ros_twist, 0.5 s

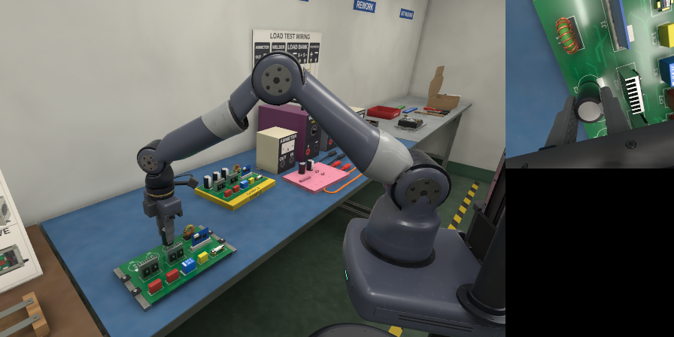R 642 48 64, 1 0 -100, -84 54 0, 29. Base. Camera 285 620 540, 19 -89 -41, -98 -21 1

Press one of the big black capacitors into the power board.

twist: {linear: {x: -0.003, y: 0.003, z: -0.028}, angular: {x: 0.00, y: 0.00, z: 0.00}}
gripper: {position: 0.001}
cmd_vel: {linear: {x: 0.000, y: 0.000}, angular: {z: 0.000}}
